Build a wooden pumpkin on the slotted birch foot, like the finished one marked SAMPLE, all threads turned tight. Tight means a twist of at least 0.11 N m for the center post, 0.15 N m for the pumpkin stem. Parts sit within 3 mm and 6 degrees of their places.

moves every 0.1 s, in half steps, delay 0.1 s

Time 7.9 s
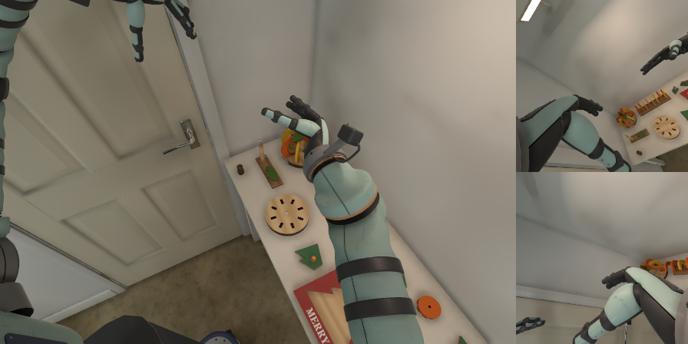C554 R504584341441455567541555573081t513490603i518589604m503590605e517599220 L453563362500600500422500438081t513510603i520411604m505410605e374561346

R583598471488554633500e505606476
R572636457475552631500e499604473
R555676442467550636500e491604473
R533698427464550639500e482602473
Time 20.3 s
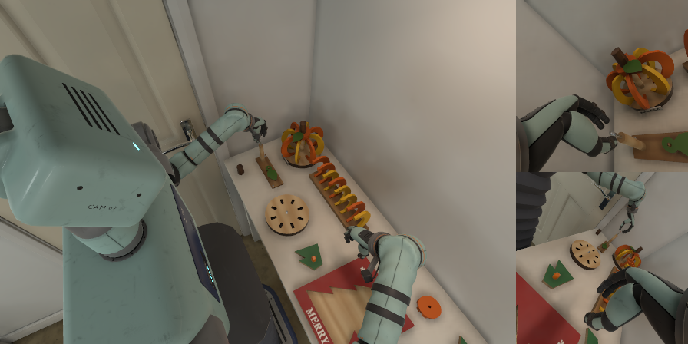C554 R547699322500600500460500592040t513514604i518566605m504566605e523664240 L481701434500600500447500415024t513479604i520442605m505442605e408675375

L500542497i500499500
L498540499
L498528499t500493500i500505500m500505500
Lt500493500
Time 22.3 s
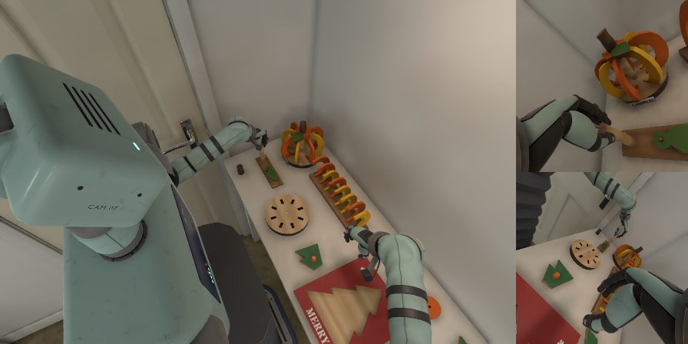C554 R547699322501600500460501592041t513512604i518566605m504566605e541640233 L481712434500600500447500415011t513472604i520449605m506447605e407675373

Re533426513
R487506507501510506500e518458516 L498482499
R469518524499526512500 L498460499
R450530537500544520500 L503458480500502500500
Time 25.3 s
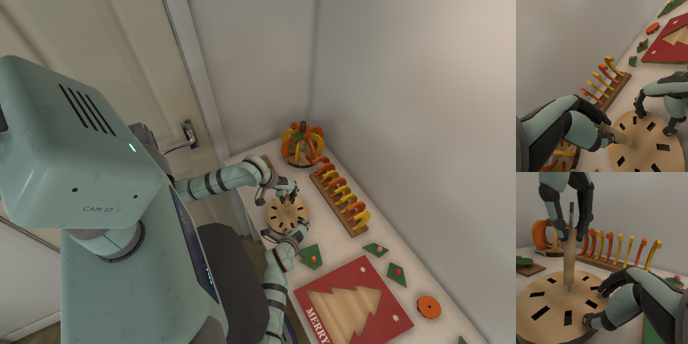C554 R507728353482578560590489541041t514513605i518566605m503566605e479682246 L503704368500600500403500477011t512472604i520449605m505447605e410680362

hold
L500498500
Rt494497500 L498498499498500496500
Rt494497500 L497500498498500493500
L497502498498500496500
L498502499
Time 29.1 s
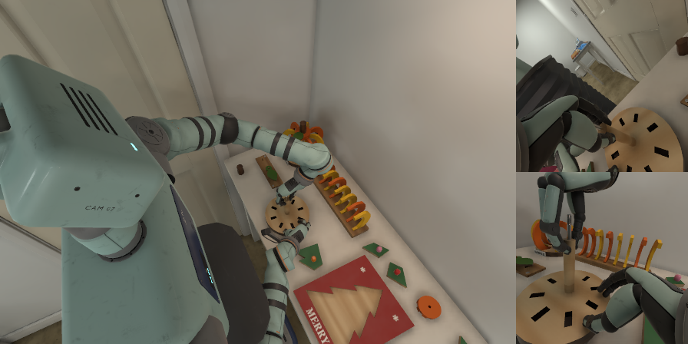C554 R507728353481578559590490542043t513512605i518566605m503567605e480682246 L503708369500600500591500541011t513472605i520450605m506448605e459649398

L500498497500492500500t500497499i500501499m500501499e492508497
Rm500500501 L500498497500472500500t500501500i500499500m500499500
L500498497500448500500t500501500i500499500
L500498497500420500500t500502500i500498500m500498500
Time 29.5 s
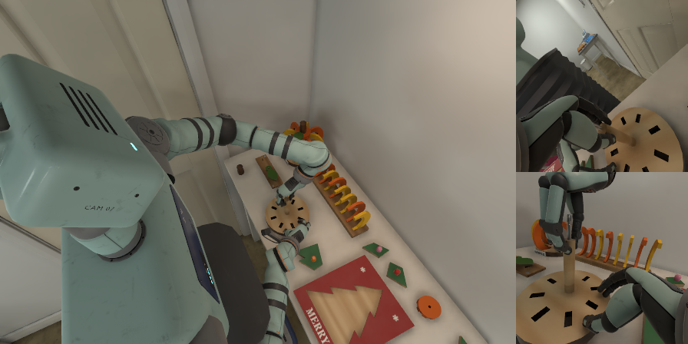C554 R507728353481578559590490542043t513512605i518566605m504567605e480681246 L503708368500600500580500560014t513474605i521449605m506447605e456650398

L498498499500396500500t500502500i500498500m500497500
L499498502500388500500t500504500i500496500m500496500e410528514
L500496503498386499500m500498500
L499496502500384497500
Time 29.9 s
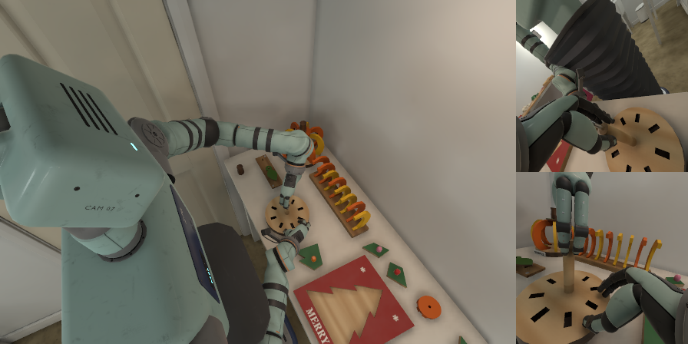C554 R507728353481578559590490541043t513512605i518566605m504567606e480682246 L503708369500600500510500600021t513478605i521445605m506443605e438656401

L498498499501384498500i499499500e398526491
L498498499500386500500
Rt492496499 L498498499498386499500e410532465
L500498497500386497500e420546443
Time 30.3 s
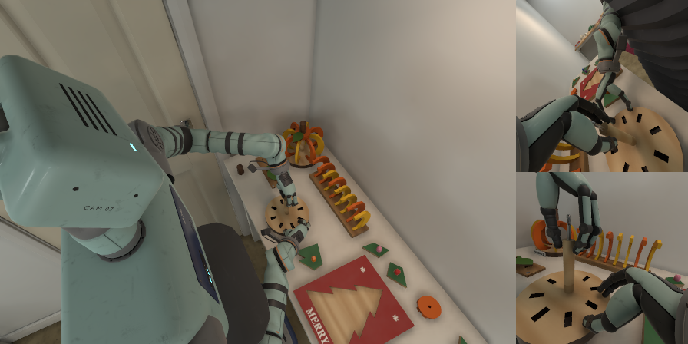C554 R507728353481578559590490542043t513512605i518566605m504567606e480682246 L502708369499600500429499571022t513479605i520444605m506443605e417661397

Rm500500499 L501498496501386498500t500495500i500503500m500503500e437558415
L501498496501384498500t500493500i500505500m500505500
Rt492497500 L502496497501388498500i500505500e479572362
L501498498501408498500t500498499i500501500m499500500
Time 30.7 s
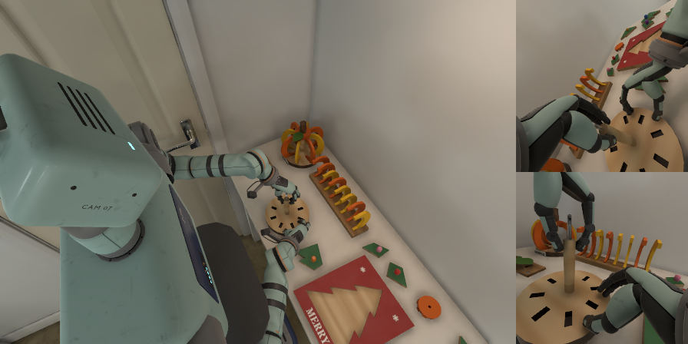C554 R507728353481578559590490542042t513512604i518566605m504567605e480681246 L502708368500600499400500492014t512475605i520448606m506447605e407675374

Rt492496500 L501498498503438500500t501494498i500501499m499501499
L501498498502488501500t502490496i499503498m499503498
L502498501502538501500t502488496i499505498m500505498
L502498501502580501500t501493498i499503499m500503499
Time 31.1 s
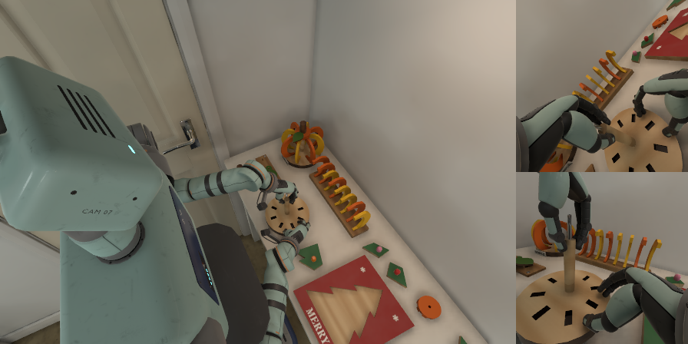C554 R507728353481578560590490542042t513513604i518566605m504567605e480682247 L502708368500600500402500480012t513472604i520448605m505448604e408677369

Rt491495499 L502498501500606500500t500492498i500504499
L502498501499614502500t500491498m500503499e533420633
L502498501499616502500t500490497i499505499m500504498e555430602
L502498501497618500500e573446570
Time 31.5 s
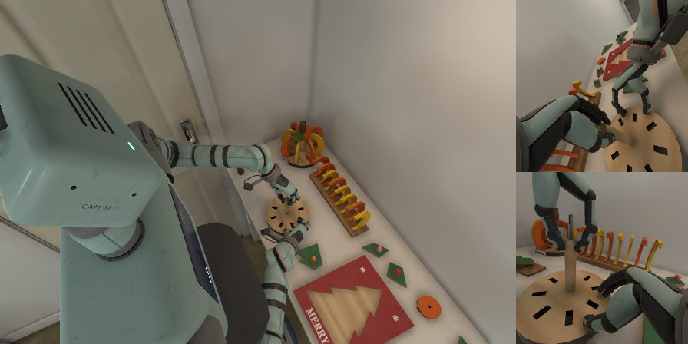C554 R507728353481578559590490542042t513512604i518566605m504567605e480681246 L502708368500600501420499560011t513472604i520449605m505447604e414662396

Rt491495500m500500501 L503498500497616500500
L503498500500616500500t499491497
L503496500500618500500e603478507
L502496497499618502500
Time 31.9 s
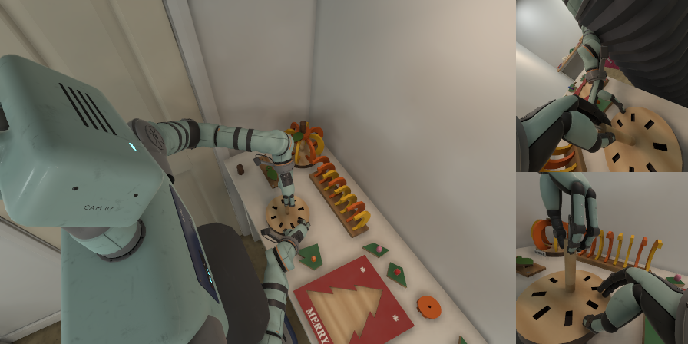C554 R507728353481578559590490542042t513512605i518566605m504567605e480682246 L502708369501600501496499600011t513472604i519449605m505447604e434655402

Rm499500500 L502498497499618502500
L502498497500618500500
L501496496502614501500
L501496496502594501500
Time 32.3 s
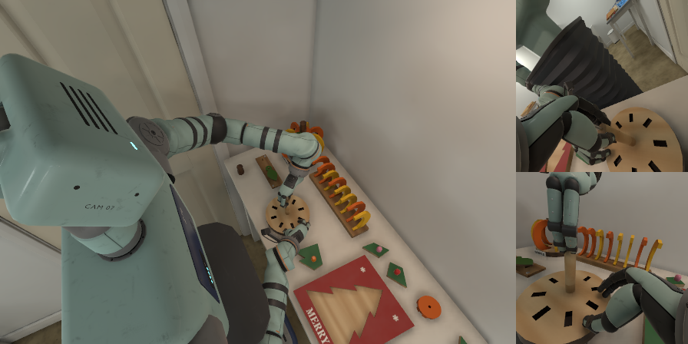C554 R507728353481578559590490542042t513511605i518566605m503566605e480681246 L503708369500600500574500567011t513472604i519449605m505448604e454650400

Rt491496499 L501496496502568501500
L500496497500538500500
Rt491497499m500501501
Lt498490497
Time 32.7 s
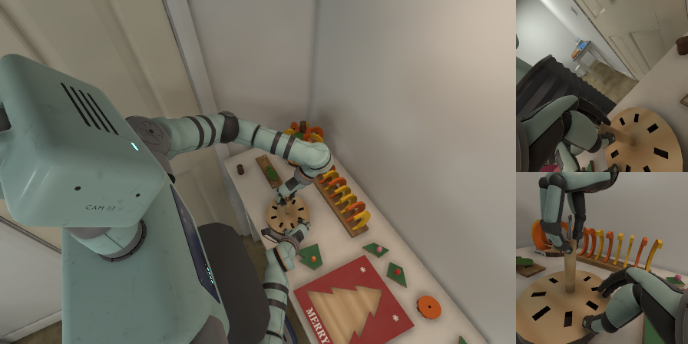C554 R507728353481578559590490542043t513511604i518566605m503566605e480681246 L503708369500600500591500541011t513472604i519449605m505448604e460648398

Rm500502501 Lt497494498i500502499m500502499
Lt498495498
Rt491498499 L500498497500498500500t500498500i500501500m500501500
L500498497500492500500t501500500i500499500m500499500
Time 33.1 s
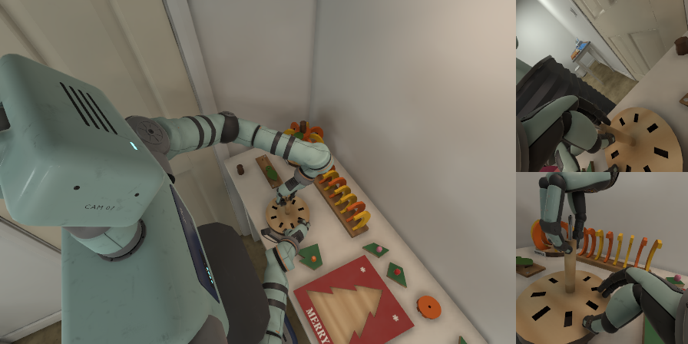C554 R507728353481578559590490541043t513511604i518566605m504566605e480681246 L503709369500600500591500541012t513473604i520449605m505447604e460648398

L500496497500472500500t501501500
L500496497500450500500t500502500i499498500m500498500e471514508
L500498500500422500500t500502500i499497500m500497500
L500498500500398500500m500499500
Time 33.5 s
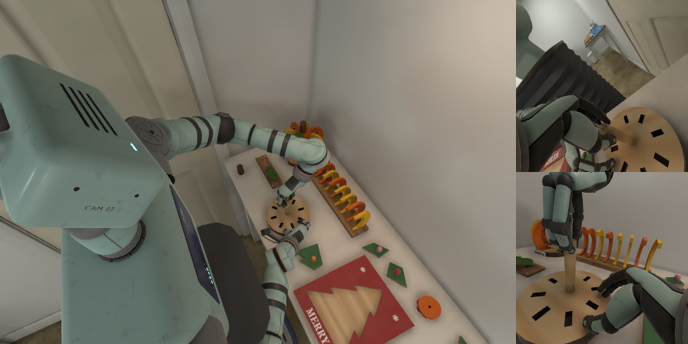C554 R507728353481578560590490541043t513511604i518566605m504566605e479682246 L503708368500600500569500573017t513475604i519446605m505445604e453651400

Rt491499499m499502500 L500498500500390500500
Rt491499500 L500498500500388500500t500502500i501499500
L500498500500388500500i501499500m500499500e401526503
Rt492499500 L500498500500388500500i501499500m500499501
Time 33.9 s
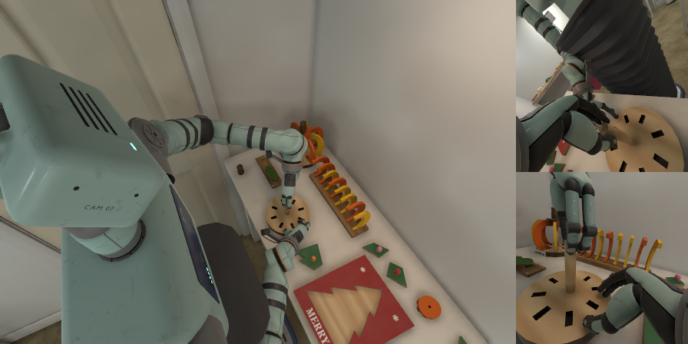C554 R507728353481578559590490542042t512512604i518566605m503567605e480682246 L503708369499600500490500600019t513477604i520445605m505445604e434655402

Rm499501501 L500498500501388498500t500501500
L498498499500388497500m501499501e409528474
L498498499500388497500e417540453
Rt493498500 L500498497501388498500e434554428
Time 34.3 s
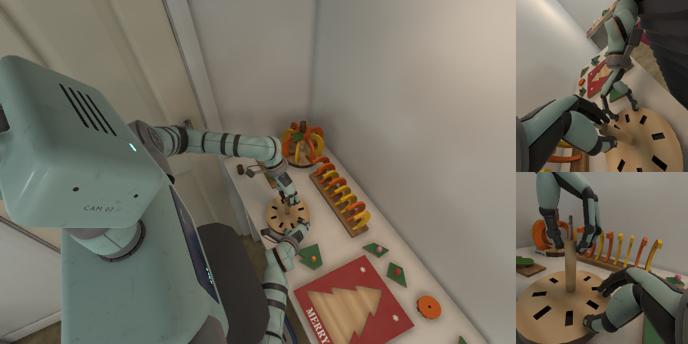C554 R507728353481578559590490542042t512513604i518566605m503568605e480682246 L503708369499600500418499557021t513477604i520444605m505444605e414661397

L502498497501388498500
L502498497501388498500t500497500i500502500m500503500e471580368
Rm500499500 L504498498501388498500t500495500i500504500m500506500
L503498500503390500500
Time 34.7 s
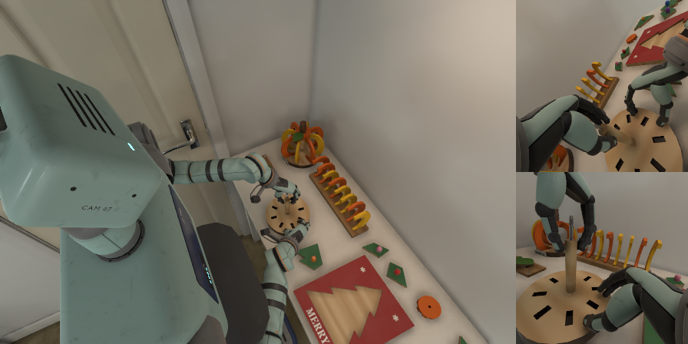C554 R507728353482578559590490542042t513513605i518566605m503568606e480682246 L503708368500600499403500476017t513475604i520446605m506446606e408677370

Rt493497499 L501496498502410501500t500496500i500504500m500504500e528536380
Rm500499500 L501496498502440501500t500498499i499500500m500501499e525512449
Rt493496499 L501498498503490500500t501494498i499502499m499504498e504496518
Rm500499500 L502498501503540500500t502489497i499504499m499506497
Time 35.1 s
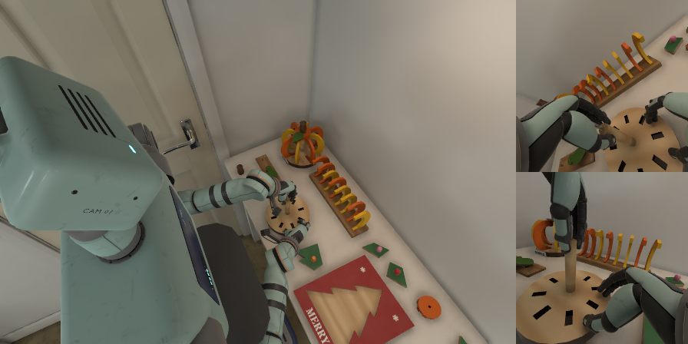C554 R507728353482578560590490542042t513512604i518566605m504567605e480682247 L503708368501600500422500438013t512474604i520448605m506448606e412681357

L502500501502580501500t502489496m499506497
L500498500500606500500t501489497i500504499m500506498
L500498500499616502500t500489497
L502498501499616502500t499490497i499505498
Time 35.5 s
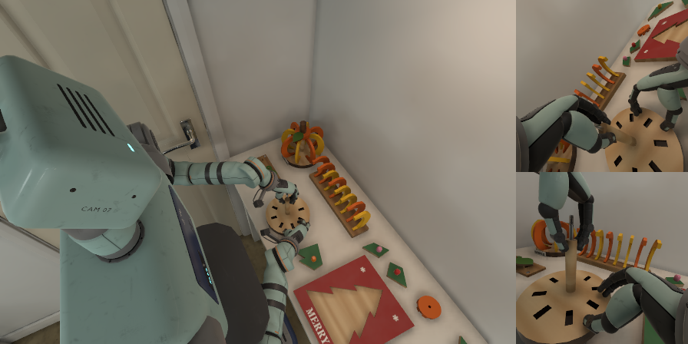C554 R507728353482578559590490541042t513512604i518566605m504567605e480682246 L503708368500600501400500506011t514472604i520448605m505449605e409668387

Rt494497500m499499500 L502498501499616502500e551406614
L502498501499616502500
L502498501497618500500e578452543
L503498500497616500500
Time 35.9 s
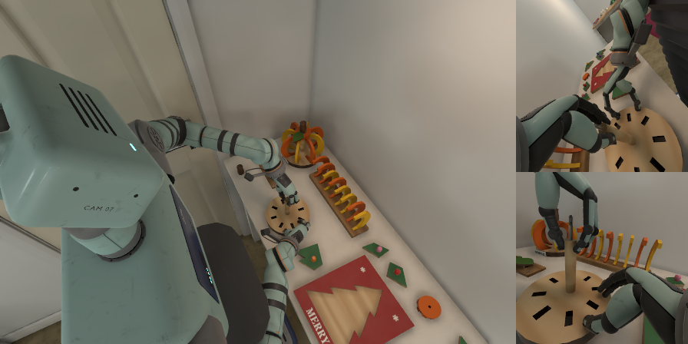C554 R507728353481578559590490542042t513512604i518566605m504567605e480682246 L503709369500600501442499581011t514472604i520448605m505449605e422652406

L503498500497618500500
L503498500499618502500
Rt494498500 L504496498500618500500
L502496497500618500500
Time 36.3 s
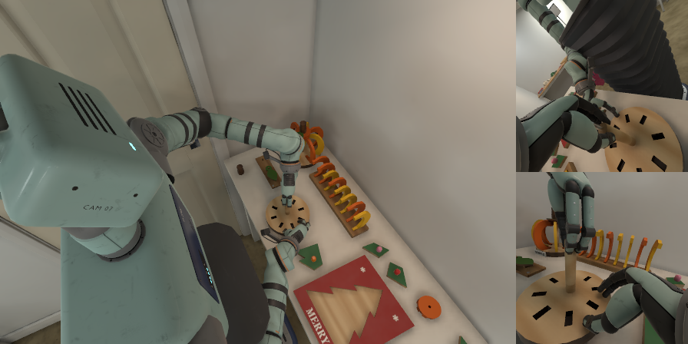C554 R507728353481578559590490542042t513512604i518566605m503566605e480681246 L503709369500600500526500596011t514472604i520448605m505449605e444648405

L501498498500618500500
L501498498502614501500
Rt494499501 L501496498502594501500
L501496498502566501500t498490497
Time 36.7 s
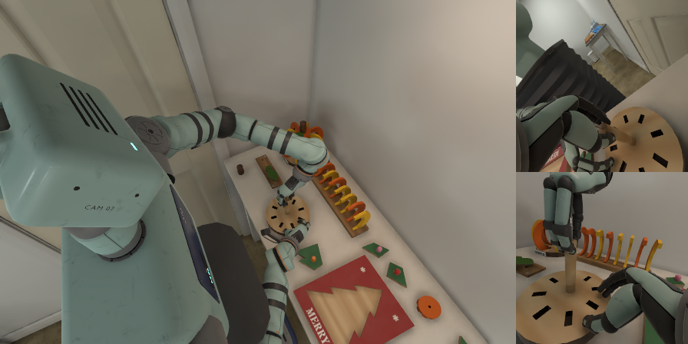C554 R507728353481578560590490542042t513512605i518566605m503566605e480681247 L503709369500600500588500547011t513472604i520448605m505449605e460645400

Rt494499500m499500501 L500498497500536500500t498492497i500504499
Lt497494498i500503499m500505498
hold
Lt498493498
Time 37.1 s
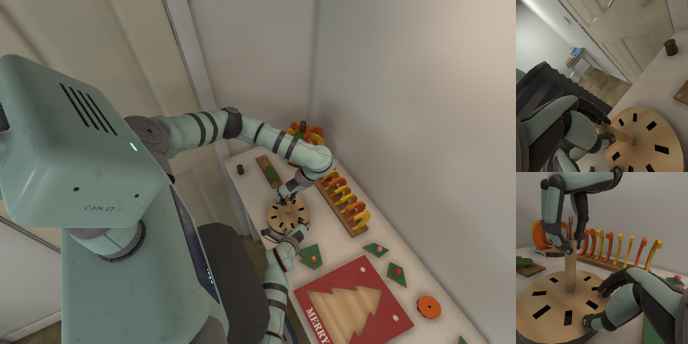C554 R507728353482578560590490542042t514512605i518566605m503566605e480681246 L503709369500600500595500532011t513473604i520449605m505449605e463645399

Li499502500m500504498
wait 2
L500496497
hold
Rm500501500
Lt499491498i500503499m500505498
Rm500501501 Lt499490497i500504499m500506498
Rt493499499 Lt499495499i500502499m500503499
L500498497500496500500t500501500i499500500m499500500
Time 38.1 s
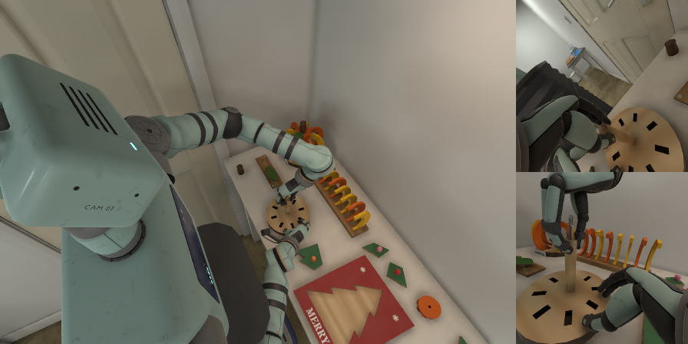C554 R507728353482578559590490542042t514512605i518566605m504566605e480681246 L503708368500600500595500532011t513473604i520449605m506449605e463644399

L500498497500482500500i499499500m500499500
L498498499500460500500t500502500i499498500m500498500
Rm499501501 L500498500500434500500t500502500i500498500m500497500
L500498500500408500500t500503500i500497500m500497500
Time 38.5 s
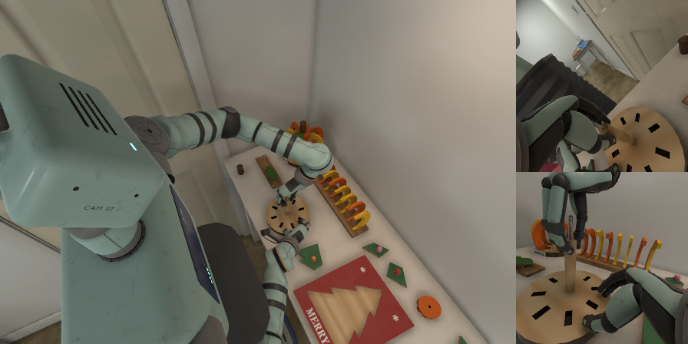C554 R507728353482578560590489541042t514512604i518566605m504566605e479682246 L503709368500600500585500553016t513475604i519447605m505447605e458645401

L499498502500390500500
L499496502500386500500m500498500
Rm499502501 L499498502500386500500
L498498499498386499500
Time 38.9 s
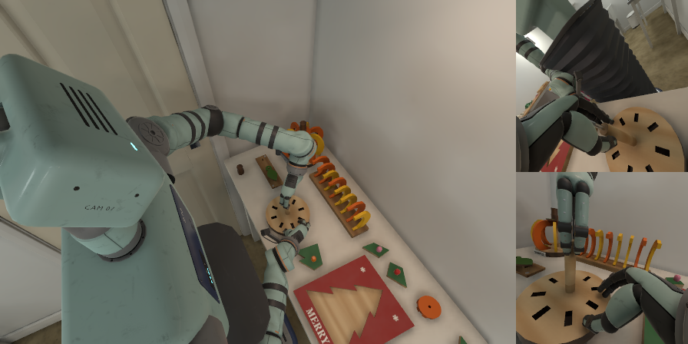C554 R507728353482578560590489541042t513512604i518566605m504566605e479682246 L503708368499600501518499598021t513477604i520444605m505444605e440648407

L498498499500384497500
L500498500501386498500e406512500
L498498499500386500500
L498498496498386499500e423542465
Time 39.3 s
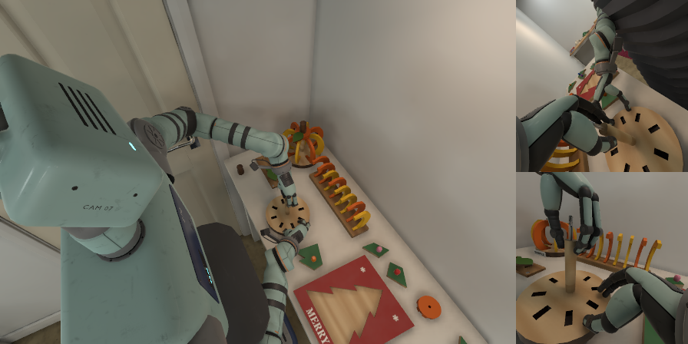C554 R507728353482578560590489541042t513512604i518566605m503567605e479682246 L503709369499600501435498576021t513478604i520444605m505444606e420650407

L502498494500386497500t500494500i500505500m500506500
L502498497501384498500e447594400
L501496498502396497500i500505500
L500496500504420498500t500498499i500500499m500501499
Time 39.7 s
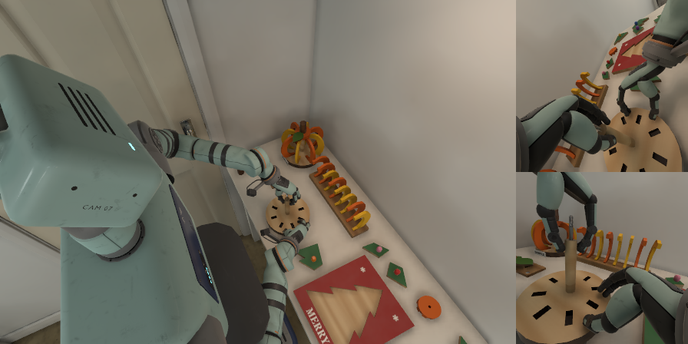C554 R507728353482578560590489541042t513513604i518566605m503567605e479681246 L503709368499600499400499501014t512474605i520448605m505447606e409668388

Rt494498500m499500500 L502496501503462500500t501494498i500501499m500504498
L503498500502514501500t502489496i499504498m500506496
L503498500502562501500t501493498i500503499m500504498
L501500498500596500500t501493498i500503499m500505498
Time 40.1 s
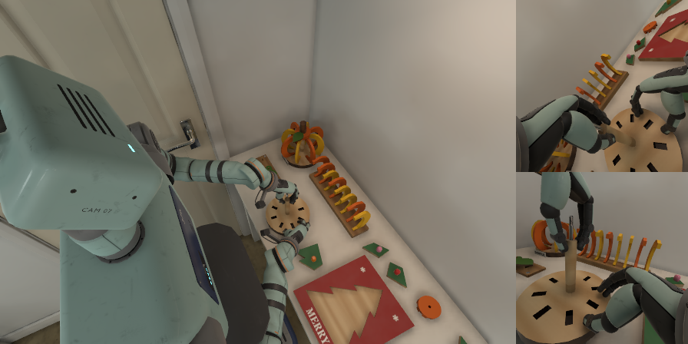C554 R507728353482578560590489541042t513513604i518566605m503568605e479681247 L503708368500600500401500489012t513473604i519449604m505448605e410666390

L500498500500612500500t500492498e543400610
Rt494497500 L502498501499614502500t500491497i499503499
Rm500499501 L502498501499614502500t500489497i499504499m500506498e573438552
L503496502497616500500
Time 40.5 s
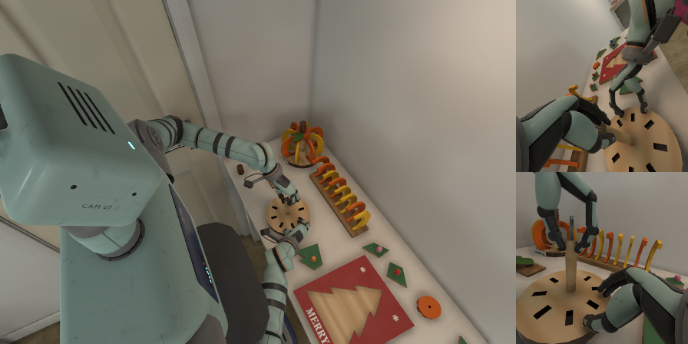C554 R507728353482578559590489542042t513513604i518566605m503567605e480682246 L503709368499600501425499566011t513472604i520449604m505448605e422648408

L503496500497618500500t500490497
L504498498499618502500
L502498497499618502500
L502496497500618500500
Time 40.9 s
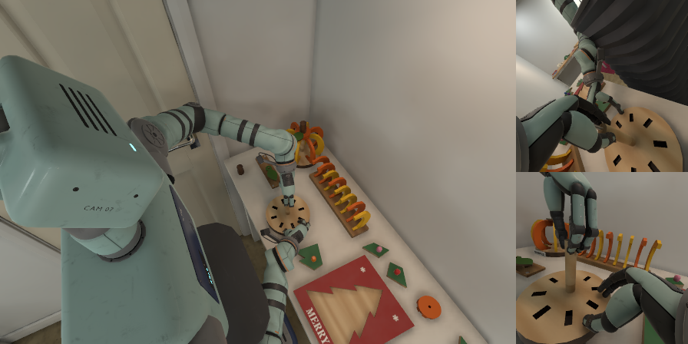C554 R507728353482578560590489541042t513512604i518566605m503567605e479682246 L503709369500600500504500600011t514472604i520449605m506448605e442646408

L502496497500618500500
L501498496502618501500
L501496496502606501500
L501496496502582501500
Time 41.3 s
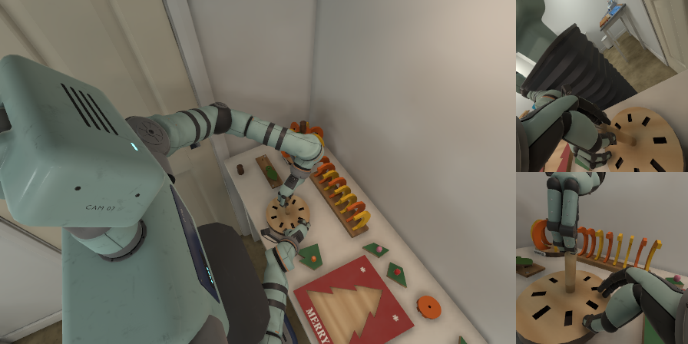C554 R507728353482578560590489541042t513512604i518566605m503566605e479682246 L503709369501600500580500561011t514472604i520449605m506449605e460643401

L501498496502552501500
L501496498500524500500t498490497
L500496497
Rm500501500 Lt497492497i500503499m500505498
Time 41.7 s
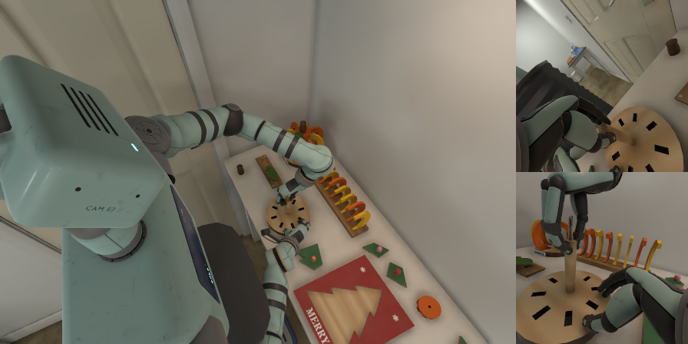C554 R507728353482578560590489541042t513512604i518566605m504566605e479682246 L503709369500600499595500532011t514472604i520449605m506448605e464643399

Lt497493497m500504498
L500498497502498501500t498496499i500501500m500502499
L500498497502496501500t501500500i499500500m499500500
Rt493498500 L500496497500482500500t501501500i499499500m500499500
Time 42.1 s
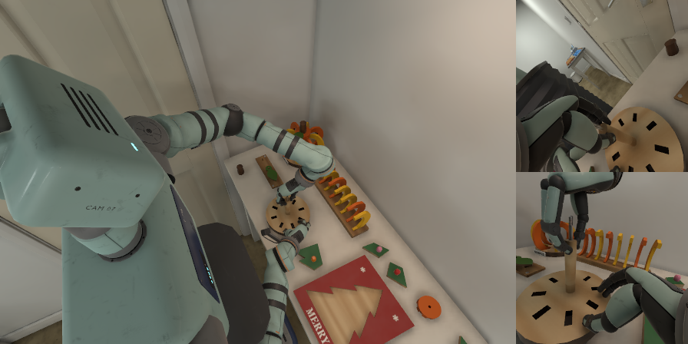C554 R507728353482578559590490542042t513512604i518566605m504567605e480682246 L503709368500600500594500533012t514473604i520449605m506448605e464643399

L501496498501462498500t501501500i500498500m500498500
L500498500501434498500t500502500i500498500m500497500
Rm499500501 L497498500500406500500t500502500i500498500m500497500e437516525
L497498500498392499500
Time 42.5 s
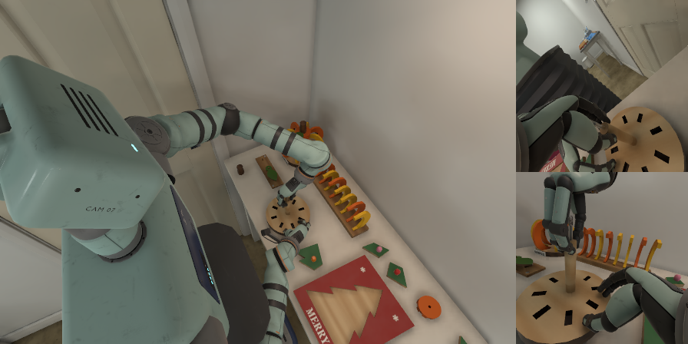C554 R507728353481578559590490542042t514512605i518566605m504567605e480682246 L503709368500600501574499567017t515475604i520446605m505446605e456644403

L497498500498386499500m500498500
L497498500498384499500t499501500
L499498502500386500500
L498498499500386500500t499501500i500499500
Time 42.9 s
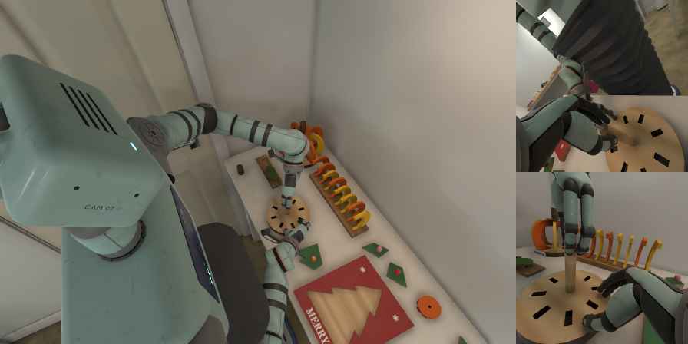C554 R507728353482578559590490542042t513512605i518566605m503567605e480682246 L503709368500600501496499600020t514477604i520445605m505444605e435646408

L498498499500384497500t499501500
L498498499500384497500e417516493
L498498496498386499500
L501498493498388499500e433576437
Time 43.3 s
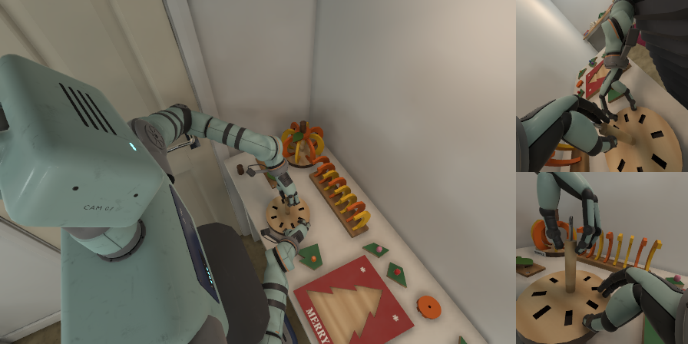C554 R507728353482578560590489541042t513512605i518566605m503567605e480682246 L503709369499600500420499560021t513477604i520444605m505443605e418650407

L501498496501386498500
Rt493497499 L502498501502396497500
L502496501504418498500
L501498498503448500500
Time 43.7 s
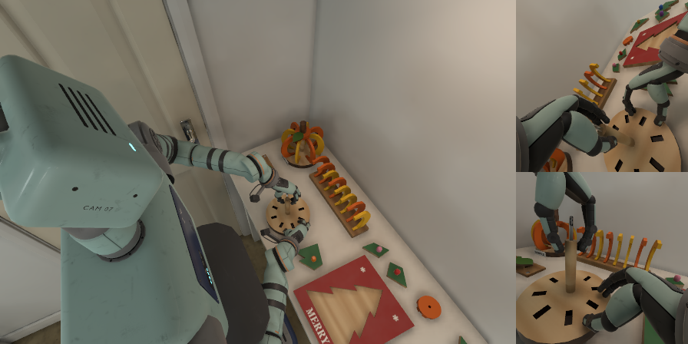C554 R507728353482578560590489541042t513513604i518566605m503567605e479682246 L503709368500600499401500485021t513478604i520444605m505443605e410669386

L501498498503478500500
Rt493496500
hold
hold
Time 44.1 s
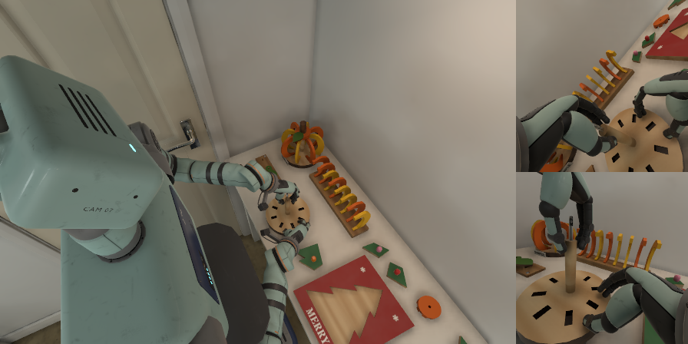C554 R507728353482578560590489541042t513512604i518566605m503567605e479682246 L503708368500600500405500469021t513478604i520444605m505443605e410672382

hold
Rm499500500
Le494518465
Le491534427
L501498498e494536414
